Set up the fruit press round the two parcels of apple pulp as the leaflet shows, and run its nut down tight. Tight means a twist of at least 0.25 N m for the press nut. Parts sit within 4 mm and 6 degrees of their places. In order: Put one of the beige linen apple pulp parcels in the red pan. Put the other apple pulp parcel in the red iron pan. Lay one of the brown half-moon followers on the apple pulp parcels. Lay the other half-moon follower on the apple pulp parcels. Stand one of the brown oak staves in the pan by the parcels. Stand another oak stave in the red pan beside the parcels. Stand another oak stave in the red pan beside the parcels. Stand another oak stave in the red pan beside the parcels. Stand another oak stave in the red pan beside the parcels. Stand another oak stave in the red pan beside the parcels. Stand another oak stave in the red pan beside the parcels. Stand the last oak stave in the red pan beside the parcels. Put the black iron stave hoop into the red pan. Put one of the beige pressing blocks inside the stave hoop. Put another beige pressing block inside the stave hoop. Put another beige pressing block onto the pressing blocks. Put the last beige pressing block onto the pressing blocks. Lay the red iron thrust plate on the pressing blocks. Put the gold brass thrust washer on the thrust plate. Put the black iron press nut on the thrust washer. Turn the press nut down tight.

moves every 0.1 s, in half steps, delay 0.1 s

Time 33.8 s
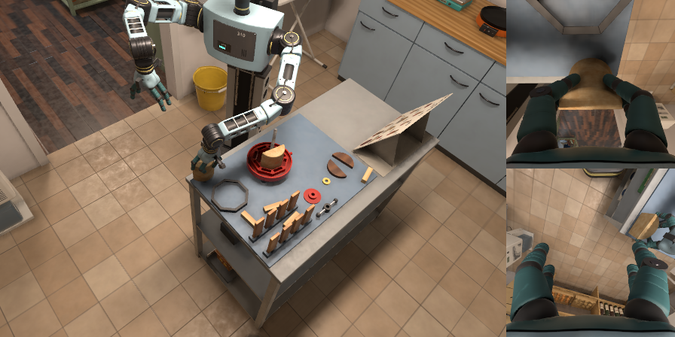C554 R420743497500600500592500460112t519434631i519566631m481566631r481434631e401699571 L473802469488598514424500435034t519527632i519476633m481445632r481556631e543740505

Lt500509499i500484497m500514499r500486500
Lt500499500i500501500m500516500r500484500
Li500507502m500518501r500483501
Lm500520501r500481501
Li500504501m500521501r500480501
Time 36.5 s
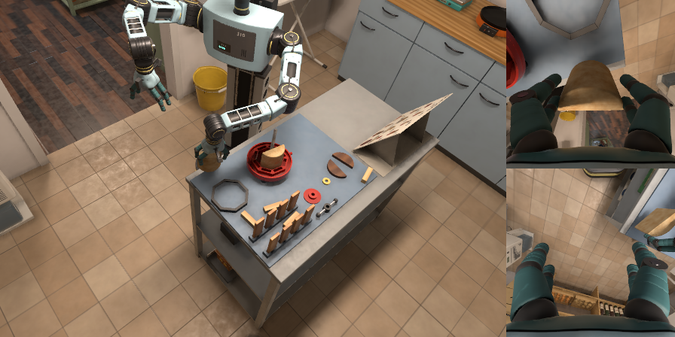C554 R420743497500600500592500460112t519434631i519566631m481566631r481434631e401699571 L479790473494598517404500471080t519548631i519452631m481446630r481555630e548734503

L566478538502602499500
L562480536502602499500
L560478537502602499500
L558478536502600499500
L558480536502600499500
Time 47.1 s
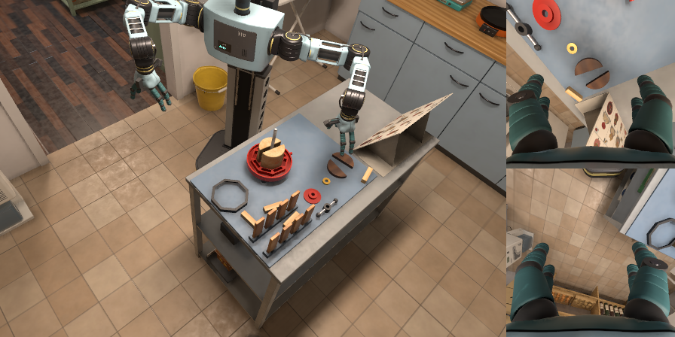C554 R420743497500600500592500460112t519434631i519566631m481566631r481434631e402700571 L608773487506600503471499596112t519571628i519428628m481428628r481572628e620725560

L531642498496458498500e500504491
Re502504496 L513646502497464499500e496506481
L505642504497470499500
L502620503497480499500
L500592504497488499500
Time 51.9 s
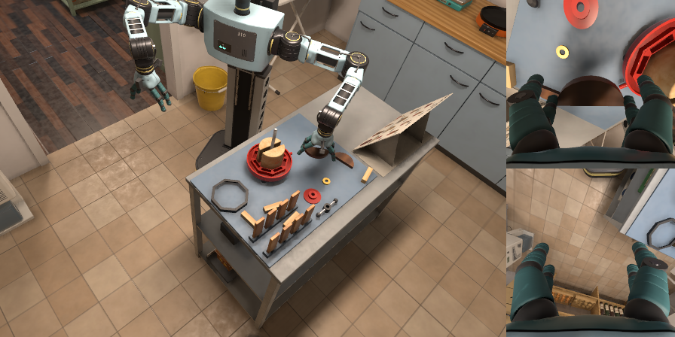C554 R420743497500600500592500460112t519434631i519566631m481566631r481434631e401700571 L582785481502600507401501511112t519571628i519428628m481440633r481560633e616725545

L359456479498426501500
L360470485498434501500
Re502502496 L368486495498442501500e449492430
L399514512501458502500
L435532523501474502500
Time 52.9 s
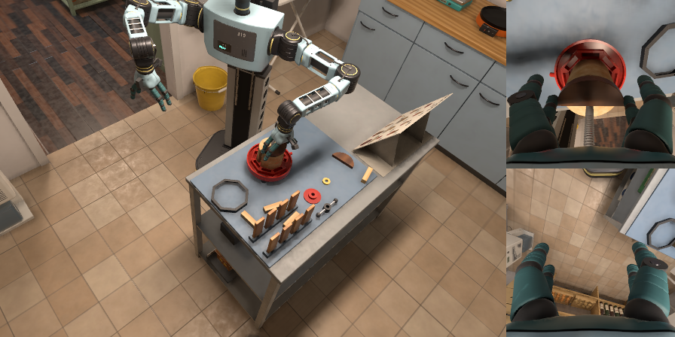C554 R420743497500600500592500460112t519434631i519566631m481566631r481434631e401700571 L545783479497600506414500449112t519571628i519428628m481440633r481560633e604725526

hold
L500504507496500498500
L497510511494502497500
L497514511494502497500
L498514508
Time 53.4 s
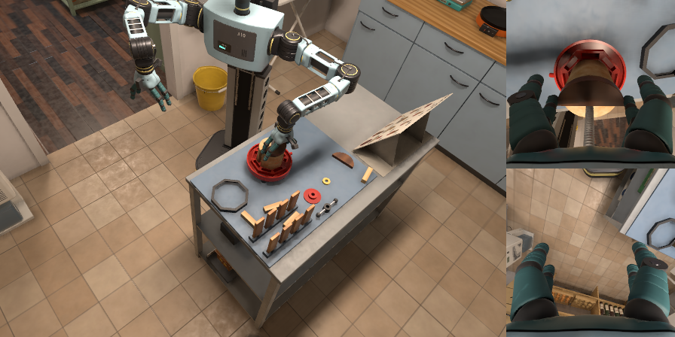C554 R420743497500600500592500460112t519434631i519566631m481566631r481434631e401700571 L544783480497600504414500449112t519571628i519428628m481440633r481560633e605725527

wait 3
Lm500513503r500487503
Lm500504501r500496501
Lt500501499i500499499m500499500r500501500
Lt500504498i500496498m500497499r500503499
Lt500505497i500495497m500495498r500505498
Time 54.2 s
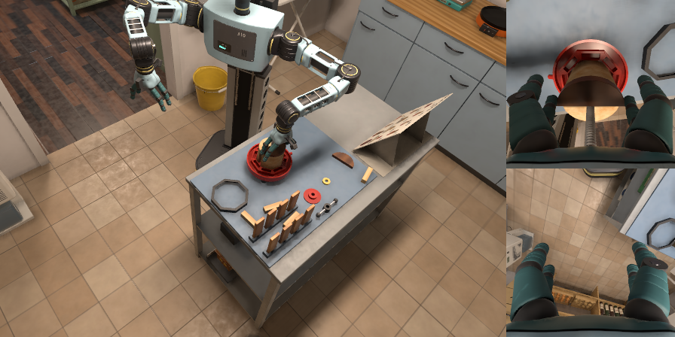C554 R420743497500600500592500460112t519434631i519566631m481566631r481434631e401700571 L544785480498600503414500450112t519572628i519428628m481439633r481562632e605725527

Lt500502499i500496498
Lm500493496r500507496
Li500500499m500492496r500508496
Li500501500m500492496r500507496
Lm500494497r500505497
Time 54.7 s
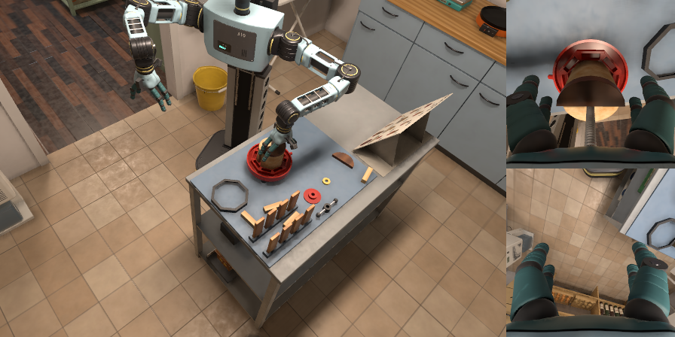C554 R420743497500600500592500460112t519434631i519566631m481566631r481434631e401700571 L544785480498600503414500450112t519575626i519424625m481430629r481570629e605725527

Lm500496498r500503498
Lr500502499
L501494502
L503480498499498498500
L509460492499494498500
L530444492500482500500
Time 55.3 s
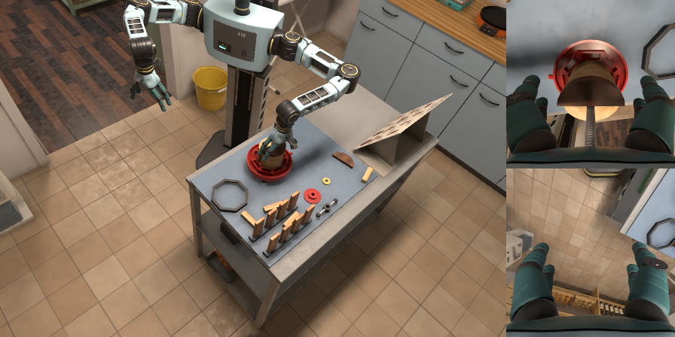C554 R420743497500600500592500460112t519434631i519566631m481566631r481434631e401700571 L545785480498600503414500450112t519575626i519424625m481426626r481575626e605725527

L557442495500466500500
L590470513501446502500
L617504532500432500500
L631532547503420501500
L635542552503414501500
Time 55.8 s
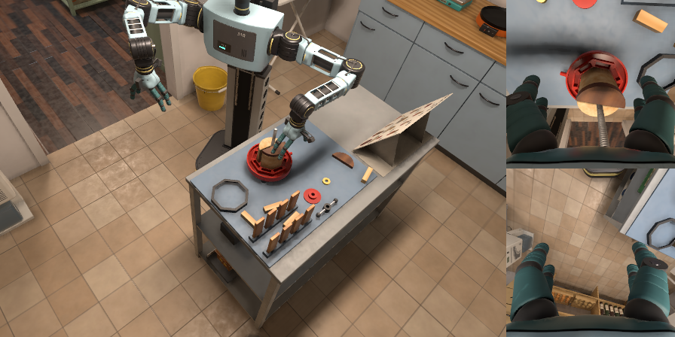C554 R420743497500600500592500460112t519434631i519566631m481566631r481434631e401700571 L558777480497600502431499428112t519575626i519424625m481426626r481575626e612725536

L633544551503408501500e538508612
Re503496498 L631542552500406500500e530508609
L628544551500404500500e520508604
L630542550500404500500e512504594
L631544552501404502500e506504591
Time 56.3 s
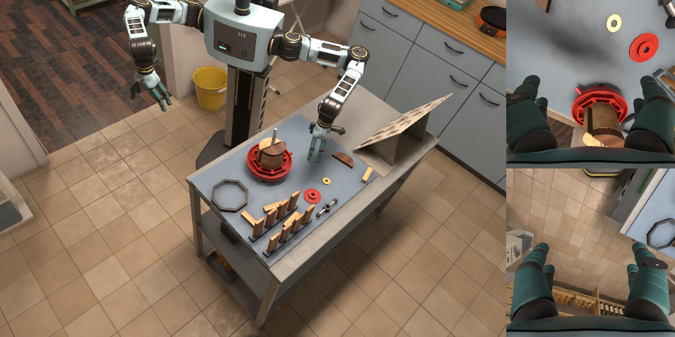C554 R420743497500600500592500460112t519434631i519566631m481566631r481434631e402700571 L586786490495600500490499400112t519575626i519424625m481426626r481575626e621726561

L634544553500406500500e501502578
L634544553500410500500e498502568
L634546553500416500500e495504560
L625558549500426500500e495510540
L607572542499438498500
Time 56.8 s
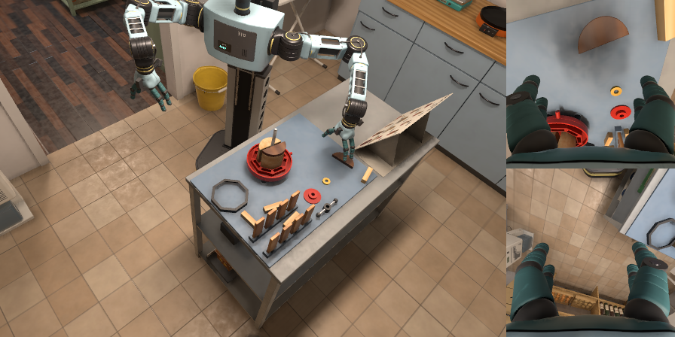C554 R420743497500600500592500460112t519434631i519566631m481566631r481434631e402700571 L615796500494600496555500417112t519575626i519424625m481426626r481575626e621727578

L572578530499458498500
L539572517499476498500
L514548508
hold
hold
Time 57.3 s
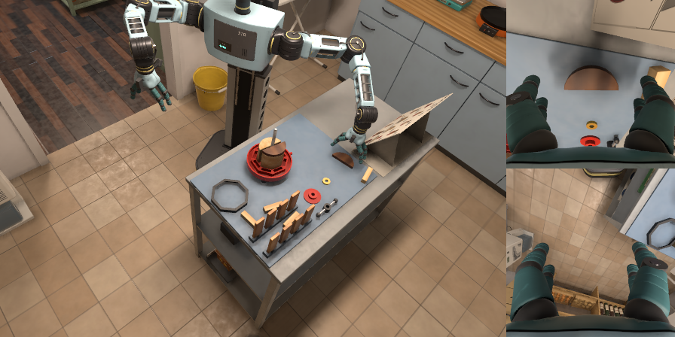C554 R420743497500600500592500460112t519434631i519566631m481566631r481434631e402699571 L630811506495600495578501437112t519575626i519424625m481426626r481575626e621729580

hold
hold
L498500501
L500512500t500497502i500504502m500504502r500496502
L500532500t500491503i500513505m500513505r500487505
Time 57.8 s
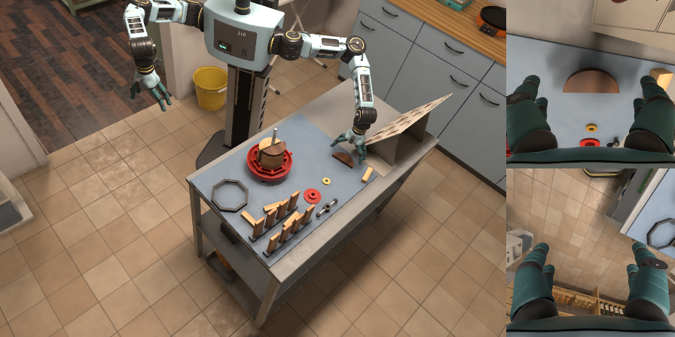C554 R420743497500600500592500460112t519434631i519566631m481566631r481434631e402699571 L630812506496600494578500437112t519575626i519424625m481426626r481575626e621729580

L500544500t500496502i500505503m500506503r500494503e501514478
L501546502t500501500i500500501m500499500r500501500e501514478
L501534502i500496499e501510486
Lt500502499e500506493
Lm500498499
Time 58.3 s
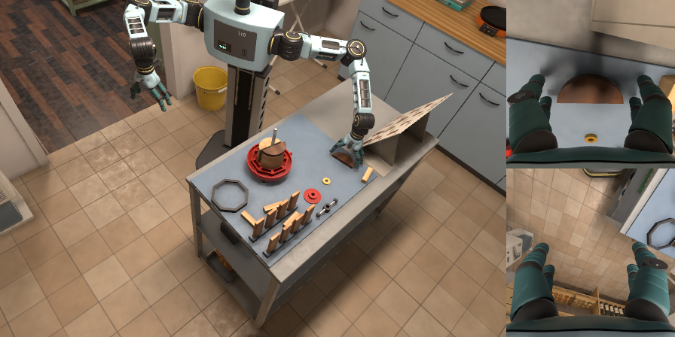C554 R420743497500600500592500460112t519434631i519566631m481566631r481434631e402699571 L630820505495600495578500437112t519572628i519429628m481430629r481570629e621731576

hold
hold
hold
Lm500508502r500492502
Lm500513505r500487505
Lm500518506r500482506
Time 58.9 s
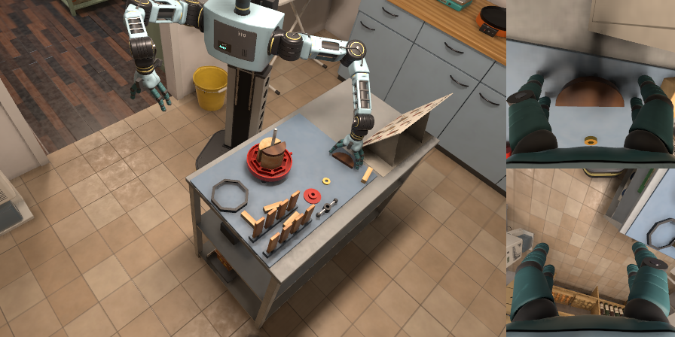C554 R420743497500600500592500460112t519434631i519566631m481566631r481434631e402700571 L630821506496600494578500437112t519572628i519428628m481431629r481569629e621731576

Lm500518505r500482505
Lm500518504r500482504
Lm500518503r500482503
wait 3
L498480501
L498460501
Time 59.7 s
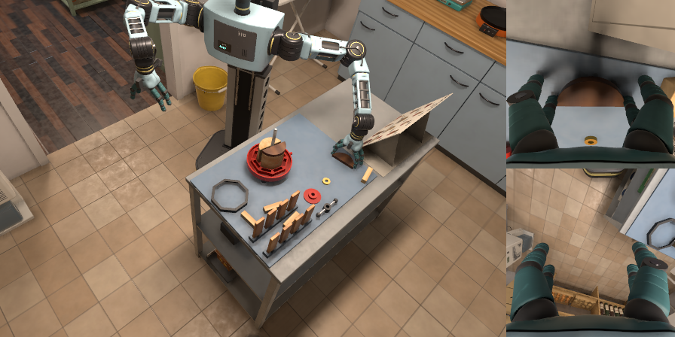C554 R420743497500600500592500460112t519434631i519566631m481566631r481434631e402700571 L630821506495600494578500437112t519572628i519428628m481440632r481560632e621731576

L498444504
L498442504
L498458504
hold
hold
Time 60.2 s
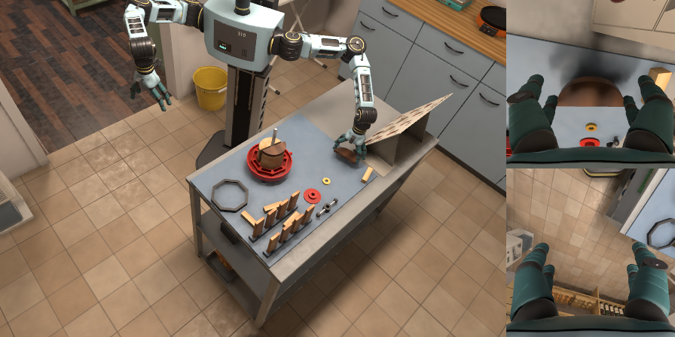C554 R420743497500600500592500460112t519434631i519566631m481566631r481434631e402700571 L630811506496600494578500437112t519572627i519428628m481440632r481560632e621729580

hold
hold
hold
B502498502
B507491507
B514482516
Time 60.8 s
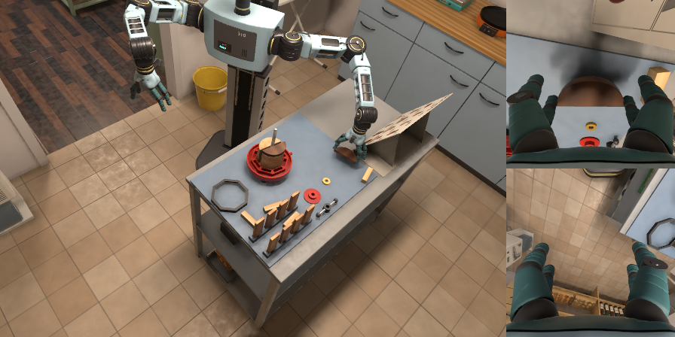C554 R420743497500600500592500460112t519434631i519566631m481566631r481434631e401700570 L630811506495600494578500437112t519572627i519428628m481440632r481560632e621728580

B522473524
L493494500 B529464531
B536457537
B540453543
B543450546
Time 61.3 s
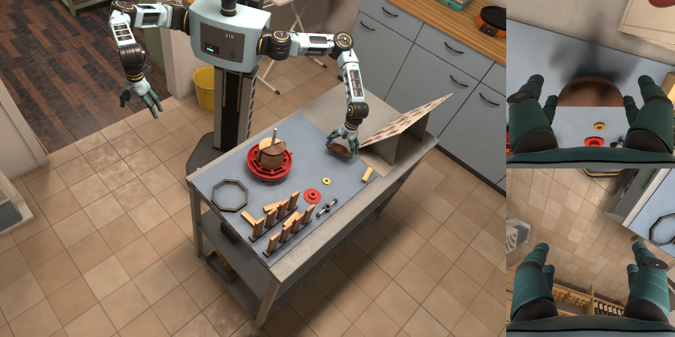C554 R412743484500600500595500469112t519434631i519566631m481566631r481434631e387700555 L621811512496600494583500445112t519572627i519428628m481440632r481560632e604728585

B543449546
B543449545
B541452543
B537456540
B532462535
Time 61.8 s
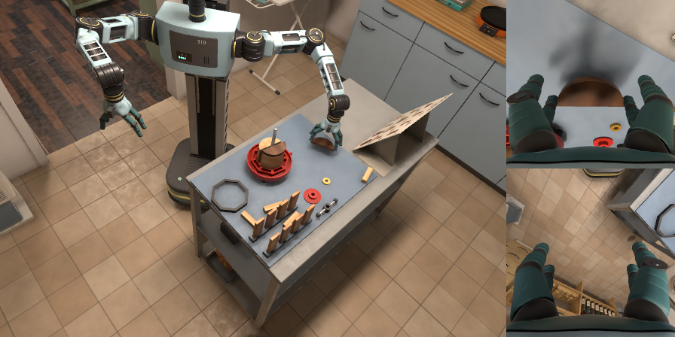C554 R402743459500600500599500485112t519434631i519566631m481566631r481434631e366700525 L603811521497600493591500459112t519572627i519428628m481440632r481560632e575729590

B526469528
L503500505500500500500 B518477520
B510487511
hold
hold
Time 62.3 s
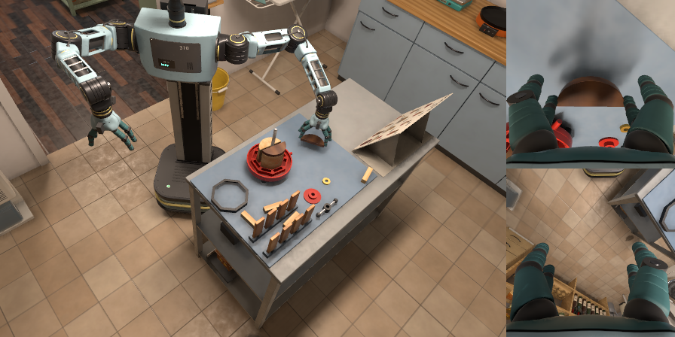C554 R397743444500600500600500494112t519434631i519566631m481566631r481434631e356699507 L592810524498600494595500468112t519572627i519428628m481440632r481560632e558728591

hold
hold
hold
hold
hold
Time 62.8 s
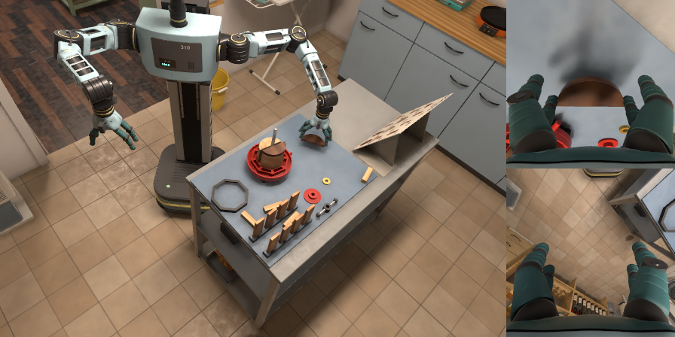C554 R398743444500600500600500494112t519434631i519566631m481566631r481434631e356700507 L593811524498600493595500468112t519572627i519428628m481440632r481560632e559728591

hold
hold
hold
hold
L497474502500498500500
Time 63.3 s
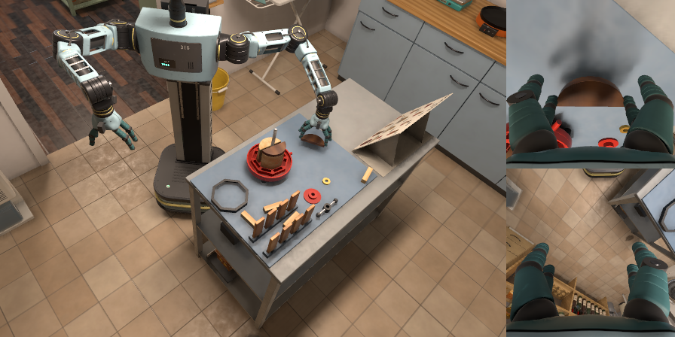C554 R398743444500600500600500494112t519434631i519566631m481566631r481434631e356700507 L593811525498600493595500468112t519572627i519428628m481440632r481560632e559728591

L497446502500494500500
L494408501500486500500e490486519
L484382496500476500500e488484523
L454374485500466500500e488484523
Re503498501 L421386471500458500500e491484517
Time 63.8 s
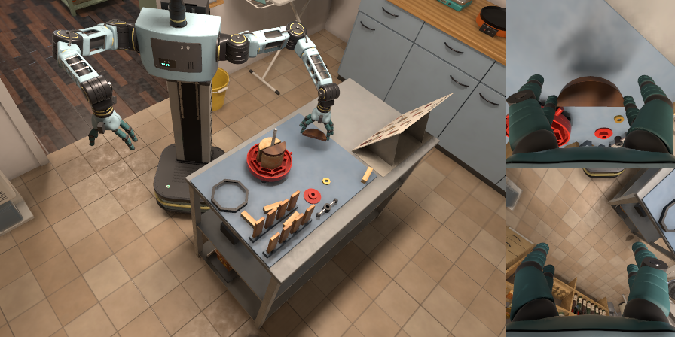C554 R398743444500600500600500494112t519434631i519566631m481566631r481434631e356700507 L592798524499600493597500474112t519572627i519428628m481440632r481560632e557726594

L388416461500452500500e496486505
L367442452501448502500e504494495
L355460447499446503500
L351468445499446503500
L352472446499446503500
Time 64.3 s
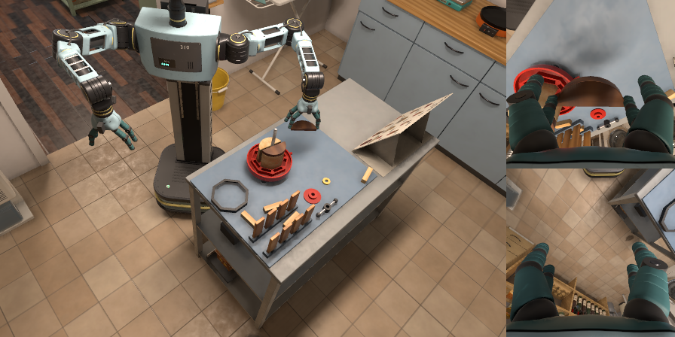C554 R398743444500600500600500494112t519434631i519566631m481566631r481434631e356699507 L570781516502600493600499509112t519572627i519428628m481440632r481560632e556724595

L351474445499448503500e536504426
L356484442499454503500
L369496439499460503500
L410522443499472503500
L452540452499482503500
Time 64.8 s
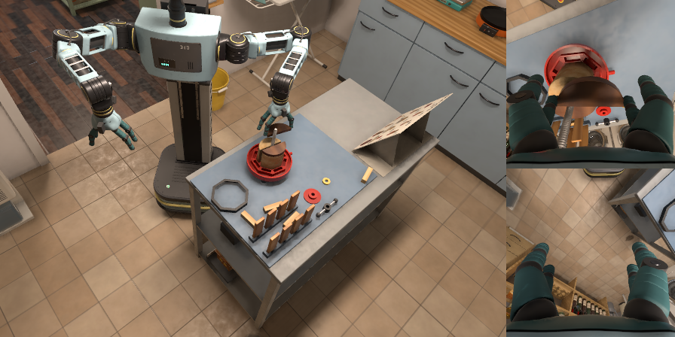C554 R398743444500600500600500494112t519434631i519566631m481566631r481434631e356699507 L541777504504600494590499543112t519572627i519428628m481440632r481560632e563723580

L483538470
hold
L497506499
hold
hold
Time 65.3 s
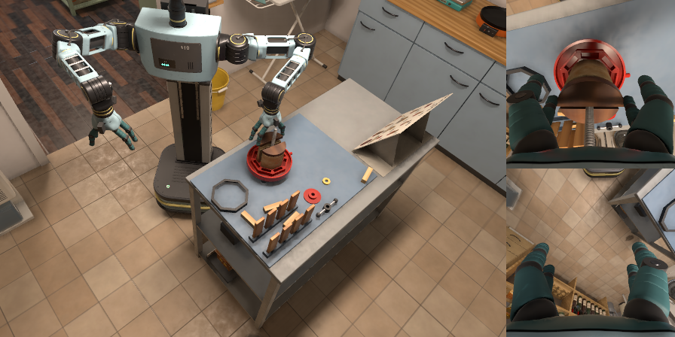C554 R398743444500600500600500494112t519434631i519566631m481566631r481434631e356699507 L535783497504600495586499551112t519572627i519428628m481440632r481560632e565723570

hold
L499506498501500502500
L500512496505500504500
L498516497
L499514498
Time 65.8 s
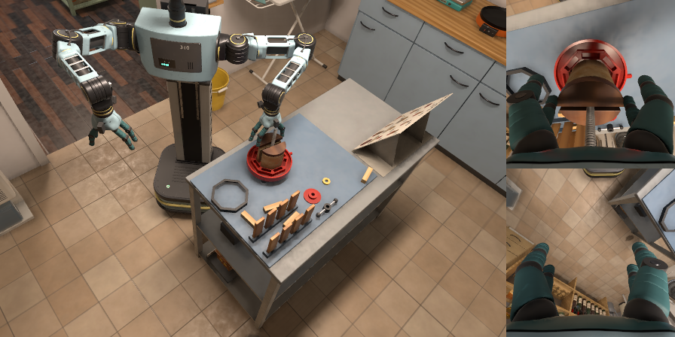C554 R398743444500600500600500494112t519434631i519566631m481566631r481434631e356699507 L535784497502600496586500550112t519572627i519428628m481440632r481560632e565723569

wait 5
Lm500509502r500491502
Lm500501500r500499500
Lt500502498i500498498m500498500r500502500
Lt500505497i500495497m500496500r500504500
Lt500503498i500496498m500496499r500504499
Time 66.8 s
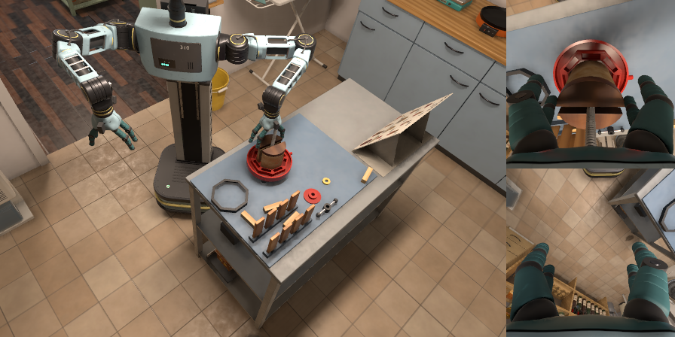C554 R398743444500600500600500494112t519434631i519566631m481566631r481434631e356699507 L535786496502600496586500550112t519572627i519428628m481439632r481561632e566723568

Lt500500501i500498499
Lt500499501m500490495r500510495
Lm500490495
Lr500508496
Lr500505497
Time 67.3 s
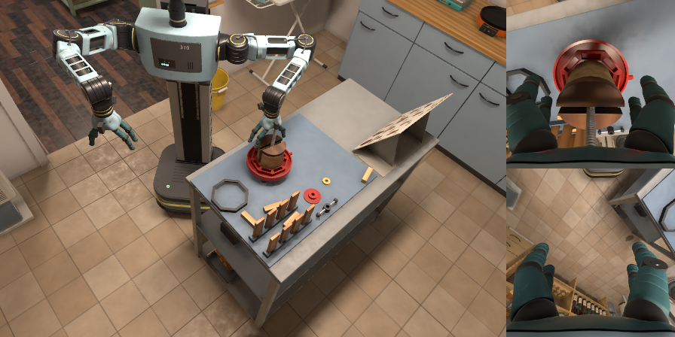C554 R398743444500600500600500494112t519434631i519566631m481566631r481434631e356699507 L535786496502600496586500550112t519575626i519425626m481430629r481570629e566723568

hold
hold
L496488505m500499499
L495468507
L493436508
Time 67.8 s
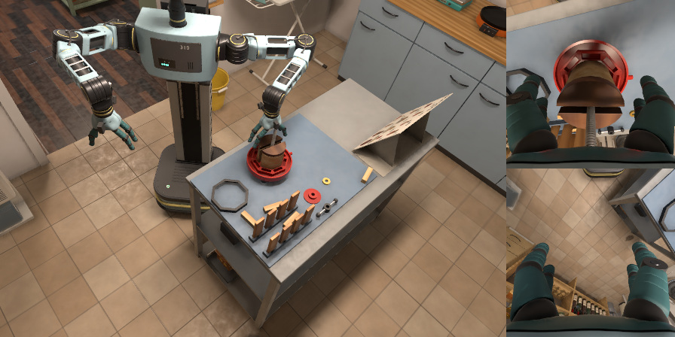C554 R398743444500600500600500494112t519434631i519566631m481566631r481434631e356699507 L535785497502600496586500550112t519575626i519425626m481426626r481575626e566723568

L495402507
L498380504
L498368501e505508472
L498378501
L498398501503500501500
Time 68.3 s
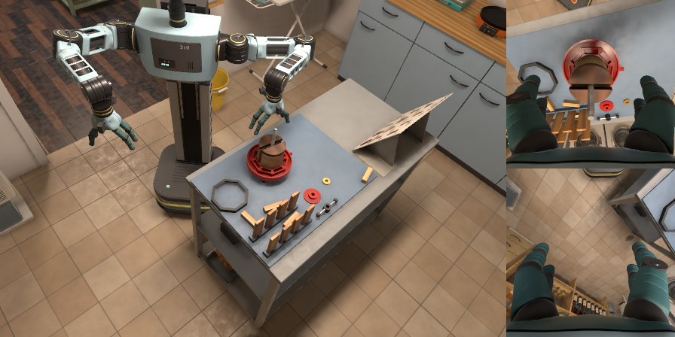C554 R398743444500600500600500494112t519434631i519566631m481566631r481434631e356699507 L534763497502600496586501550112t519575626i519425626m481425626r481575626e566723568

L499428503
hold
hold
L498494504
hold
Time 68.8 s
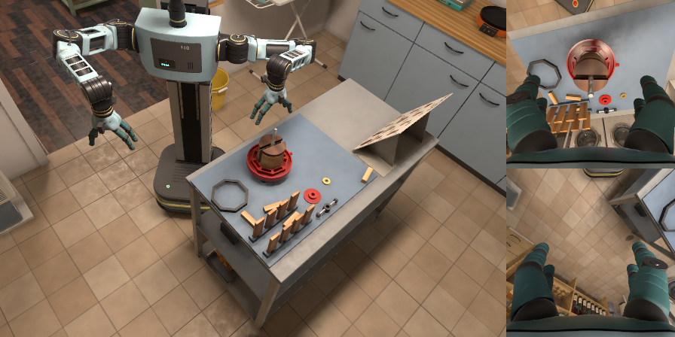C554 R398743444500600500600500494112t519434631i519566631m481566631r481434631e356699507 L534752497501600497586500551112t519575626i519425626m481425626r481575626e566724563

hold
hold
B506498500
B516494500
L496500498 B527489500
B537486500
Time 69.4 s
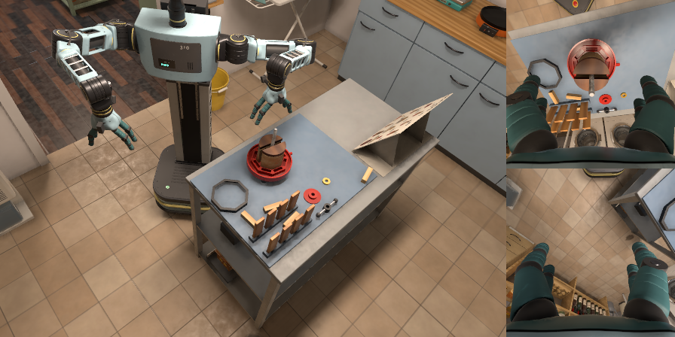C554 R398742443500600500600500494112t519434631i519566631m481566631r481434631e355699505 L534751496501600497586501551112t519575626i519425626m481425626r481575626e565724560

B545483500
B551480500
B553479500
B553479500
B551481500
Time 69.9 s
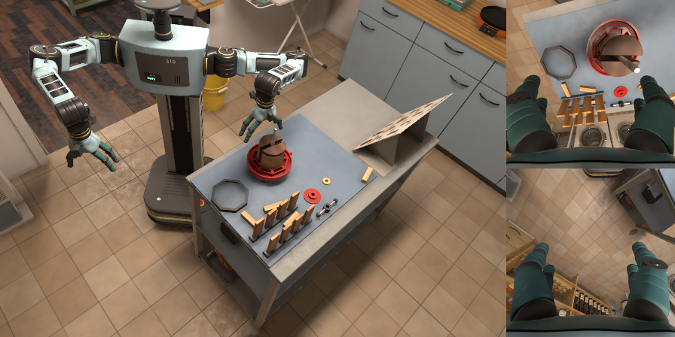C554 R386743418500600500600500494112t519434631i519566631m481566631r481434631e344699482 L523752471501600497586500551112t519575626i519425626m481425626r481575626e554724537

B546483500
B538485500
B528489500
B517493501
hold
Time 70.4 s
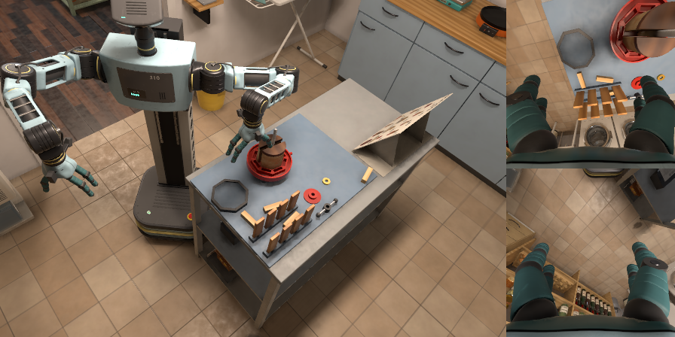C554 R376743397500600500600500494112t519434631i519566631m481566631r481434631e334699461 L513752450502600497586500551112t519575626i519425626m481425626r481575626e545724516

hold
hold
hold
hold
hold
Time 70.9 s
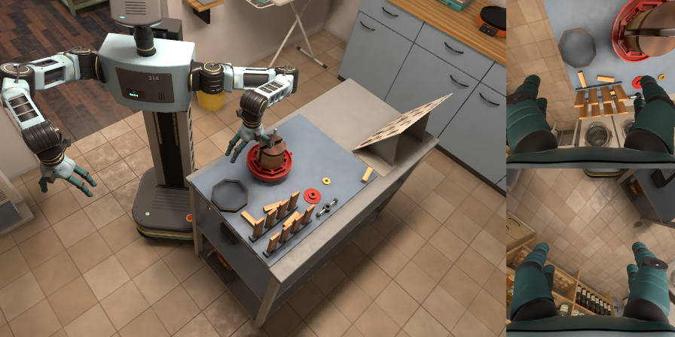C554 R377742397500600500600500494112t519434631i519566631m481566631r481434631e334699459 L513752450501600497586500551112t519575626i519425626m481425626r481575626e544724515

hold
hold
hold
hold
hold
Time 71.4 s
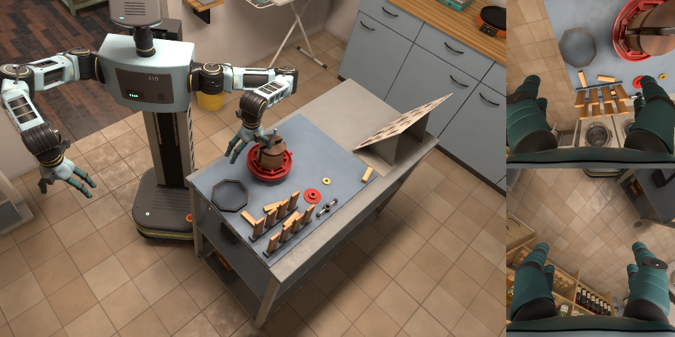C554 R376743396500600500600500494112t519434631i519566631m481566631r481434631e334699459 L512752449501600497586500551112t519575626i519425626m481425626r481575626e544724515

L508508477500508500500t500497502i500503502m500501501r500498501
L520516454500520500500t500488505i500513505m500511505r500488505
L537530419500542500500t500488504
L549538392500560500500t500489503i500511504m500511504r500490504
L557546373500578500500t500487501i500512502m500510502r500490502
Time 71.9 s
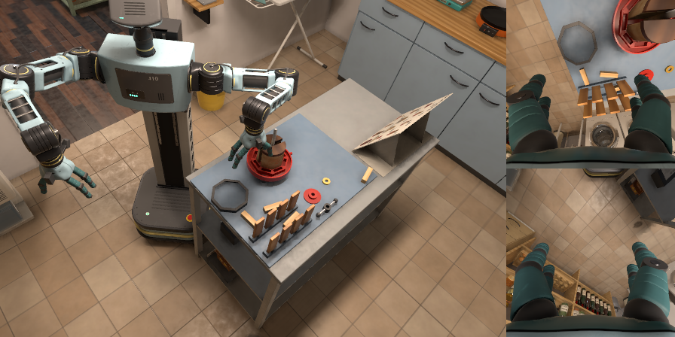C554 R376743396500600500600500494112t519434631i519566631m481566631r481434631e334699459 L515754443501600498591501542112t519565630i519433629m481432629r481567629e544723510

L560548367499588498500t500487501i500514501m500514501r500486501
L560550367501596497500t500488500i500512500m500513500r500487500
L558548368498600497500t500489500i500511500m500512500r500488500
L558548368498598497500t500489500i500511500m500512500r500488500
L559550370498594497500t500489500i500511500m500512500r500488500e443506380
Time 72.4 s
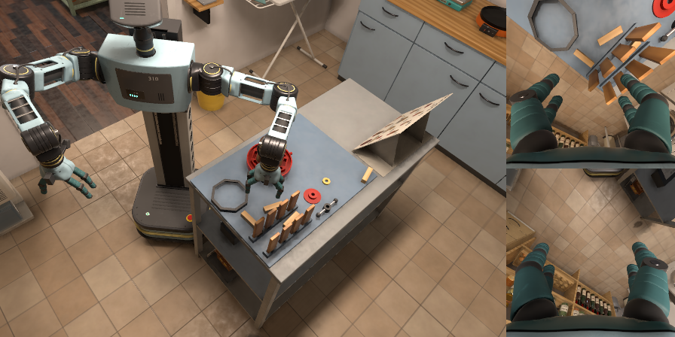C554 R376743396500600500600500494112t519434631i519566631m481566631r481434631e334699459 L528764415498600500598502480081t519548631i519450631m481449631r481551631e540724489

L556562376497586495500t500489500i500511500m500512500r500488500e431508378
L549572389497574495500t500489500i500511500m500512500r500488500e417510386
L534580426497550495500t500488500i500511500m500512500r500488500
L519574461497528495500t500488500i500512500m500512500r500488500
L507552489495512496500t500494500i500512500m500512500r500488500
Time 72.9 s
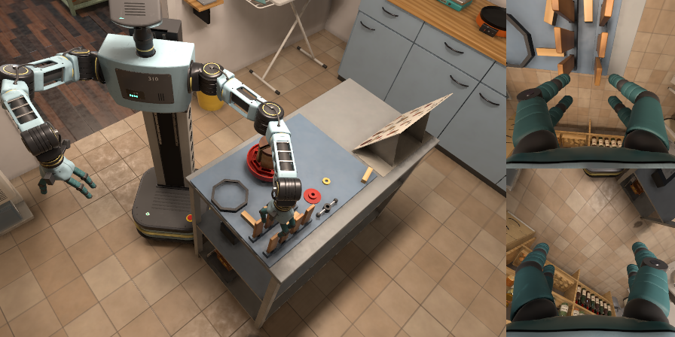C554 R376743396500600500600500494112t519434631i519566631m481566631r481434631e333699459 L538778390498600502571503429049t519530631i519465631m481466631r481534631e526727465

Lt500495500i500506500m500505500r500495500
L499506503496502498500i500506500m500505500r500495500
Lt500496499i500505499m500504499r500496499
Lt500490497i500515496m500515496r500485496
Lt500497499i500505499m500505499r500495499
